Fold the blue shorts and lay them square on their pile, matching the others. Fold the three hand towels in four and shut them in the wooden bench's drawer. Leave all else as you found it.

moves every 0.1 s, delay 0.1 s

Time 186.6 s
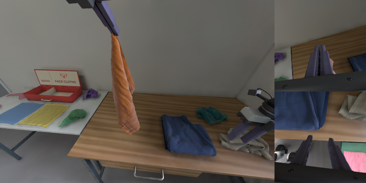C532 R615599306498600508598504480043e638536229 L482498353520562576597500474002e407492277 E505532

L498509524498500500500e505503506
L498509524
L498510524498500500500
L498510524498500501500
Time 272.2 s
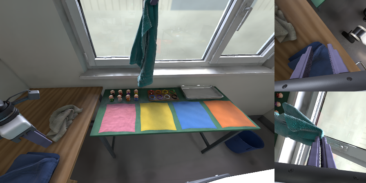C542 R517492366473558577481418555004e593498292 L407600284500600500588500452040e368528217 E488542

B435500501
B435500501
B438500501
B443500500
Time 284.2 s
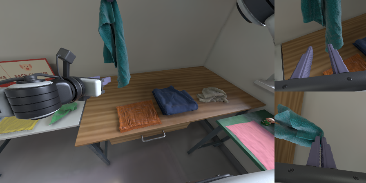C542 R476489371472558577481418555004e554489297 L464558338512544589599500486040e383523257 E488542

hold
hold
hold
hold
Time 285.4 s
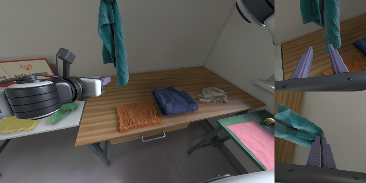C542 R476489371472558577481418555004e554490297 L464558338512544589599500486040e383523257 E488542

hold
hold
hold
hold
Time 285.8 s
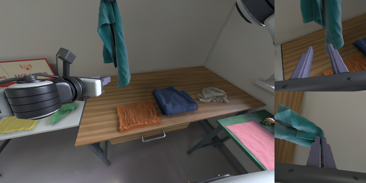C542 R476489371472558577481418555004e554490297 L464558338512544589599500486040e383523257 E488542

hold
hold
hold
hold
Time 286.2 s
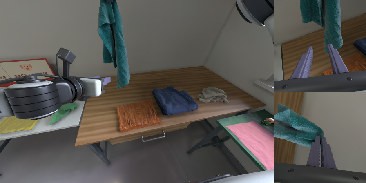C542 R476489371472558577481418555004e554490297 L464558338512544589599500486040e383523257 E488542

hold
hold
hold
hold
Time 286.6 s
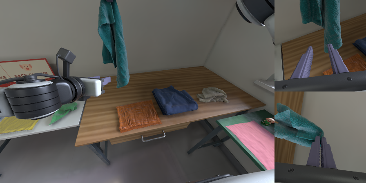C542 R476489371472558577481418555004e554490297 L464558338512544589599500486040e383523257 E488542

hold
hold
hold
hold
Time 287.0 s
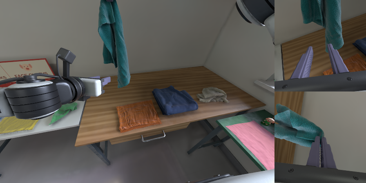C542 R476489371472558577481418555004e554490297 L464558338512544589599500486040e383523257 E488542

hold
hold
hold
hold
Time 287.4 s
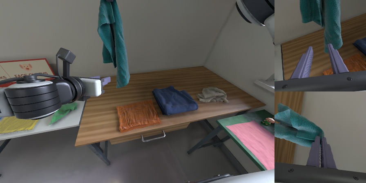C542 R476489371472558577481418555004e554490297 L464558338512544589599500486040e383523257 E488542

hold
L500499506502502499500
L501497512505504498495
L500496518507505498500e494507494
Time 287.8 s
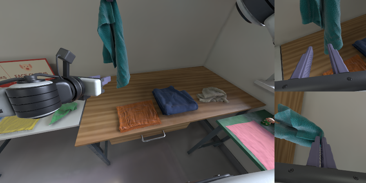C542 R476489371472558577481418555004e554490297 L464557340515541590599499483040e382525256 E488542

L500496522508506498491
L501495524509507498500
L501495524509507498488
L501494524509507498500
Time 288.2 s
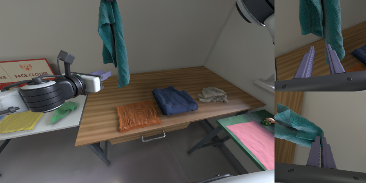C542 R476489371472558577481418555004e554489297 L464555351525528592597499474028e380530254 E488542

L501495522509507498500
L501496517507505498500
L500497512505503498500
L500498506503502499500e500502500
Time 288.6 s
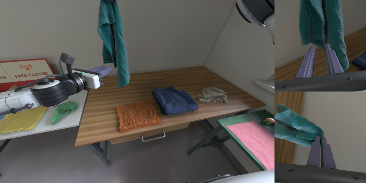C542 R476489371472558577481418555004e554489297 L464554358533518593594500466028e380535254 E488542

hold
L500500500
hold
hold
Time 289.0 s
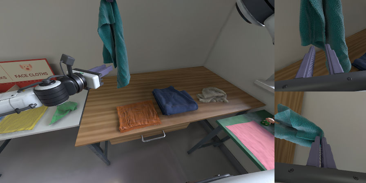C542 R476490371472558577481418555004e554490297 L465554359534517593594500466028e380535254 E488542

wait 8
L502501503
L505502506
L508503509
L508504512
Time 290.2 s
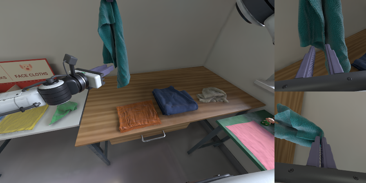C542 R476490371472558577481418555004e554490297 L466555361534517593594500466028e382536256 E488542

L508504513
L506503514
L506503514
L505503514
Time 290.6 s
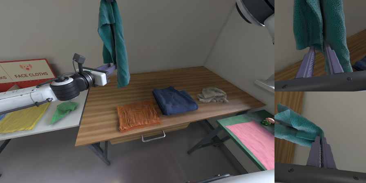C542 R476490371472558577481418555004e554490297 L470556367534517593594500466028e386537261 E488542

L504502511
L503501508
L501501504
L501500501500500500497
